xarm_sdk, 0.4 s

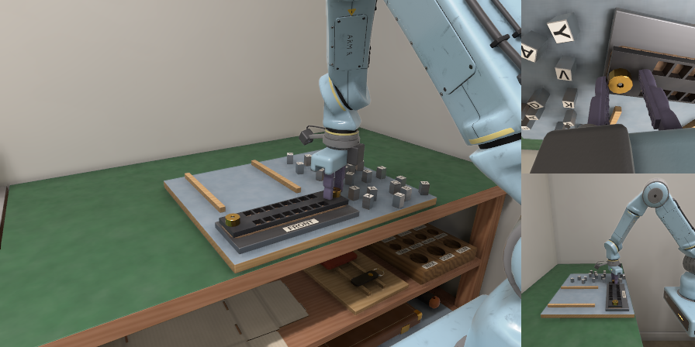R 483 -84 59, 0 0 -100, -38 93 -1, 33. Camera -37 391 363, 81 -46 -37, -50 -87 0
arm.set_servo_cartesian([483.4, -83.9, 59.1, -179.7, 0.1, -157.7])
arm.set_gripper_position(386)

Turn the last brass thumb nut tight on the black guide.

arm.set_servo_cartesian([490.6, -82.5, 59.9, -179.7, 0.0, -128.9])
